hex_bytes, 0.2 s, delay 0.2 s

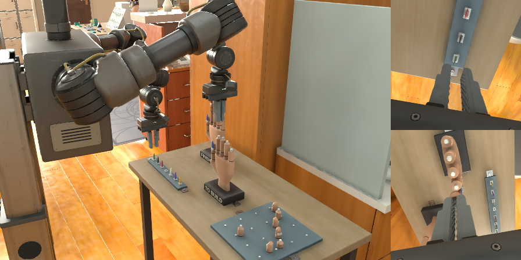R 78 464 1212, 0 100 0, -86 0 -51, 5. L -177 663 1425, 0 100 0, -86 0 -51, 15. Base. Camera 749, 0 39 92, 100 1 0

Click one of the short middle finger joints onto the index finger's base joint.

8097FF93680C6A6801FFF800800800800800800DCE800800800
